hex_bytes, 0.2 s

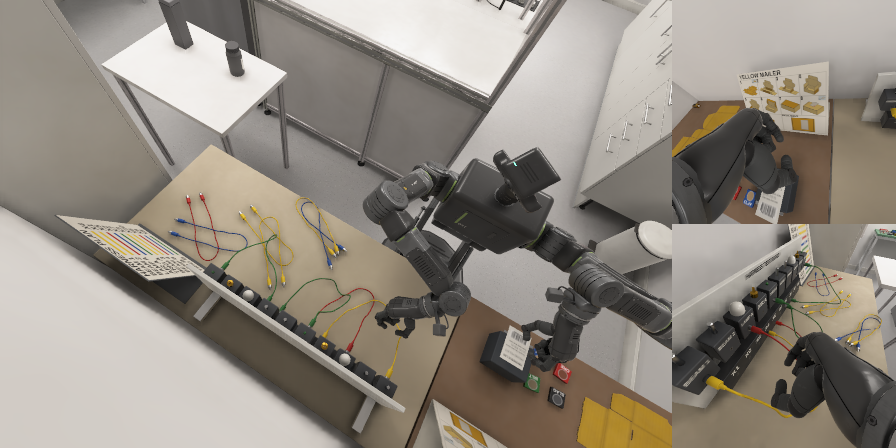R 243 936 120, -15 86 -48, -90 8 44, 12, tips 17 27 106, 17 66 108, 7 43 74, -10 40 64, -22 40 57. L 542 785 68, -28 96 -1, -5 0 100, 12, tips 17 -28 106, 17 -66 108, 7 -43 74, -10 -40 66, -22 -39 59. Base. Camera 1105, 8 89 44, 100 -9 0

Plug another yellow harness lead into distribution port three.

6F9A2F78B8627EF72FDF080080080080080080080080080080080080E7FC7FF80D805800802800800800DF1800800800800800800800800800800800800800800800800800800
